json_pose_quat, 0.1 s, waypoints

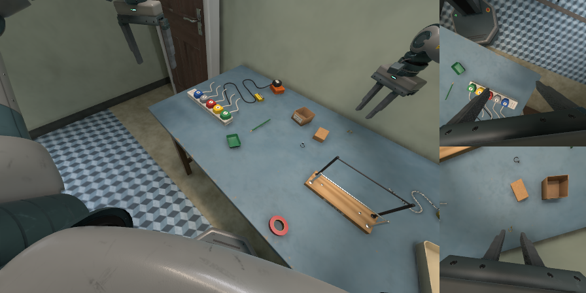R 763 -440 125, -1 0 -100, 87 49 -1, 42. L 634 400 283, 0 0 -100, 0 100 0, 128. Base. Camera 128 19 550, 57 15 -80, 26 -97 0
{"right": {"position": [0.763, -0.440, 0.125], "rotation": [0.005, -0.503, -0.864, 0.000], "gripper": 0.042}, "left": {"position": [0.634, 0.400, 0.283], "rotation": [0.001, 0.001, -1.000, 0.001], "gripper": 0.128}, "base": [0.000, 0.000, 0.000]}

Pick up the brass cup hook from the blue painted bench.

{"right": {"position": [0.768, -0.467, 0.049], "rotation": [0.001, -0.603, -0.798, 0.002]}, "base": [0.000, 0.000, 0.001]}
